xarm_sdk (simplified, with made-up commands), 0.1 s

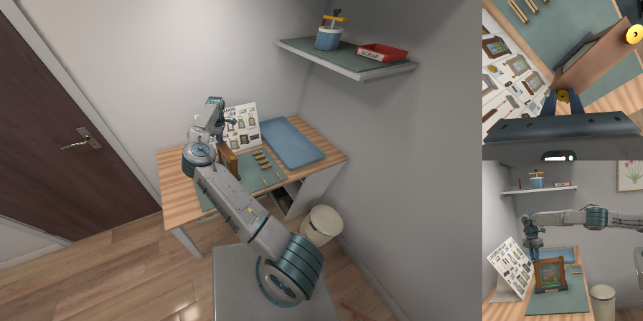R 703 158 207, 0 0 -100, -96 29 0, 23. Camera 0 139 810, 66 -9 -74, -14 -99 0
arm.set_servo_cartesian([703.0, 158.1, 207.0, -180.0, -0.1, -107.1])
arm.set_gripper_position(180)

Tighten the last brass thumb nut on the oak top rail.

arm.set_servo_cartesian([704.2, 158.5, 204.9, -179.9, -0.1, -108.2])
arm.set_gripper_position(3)
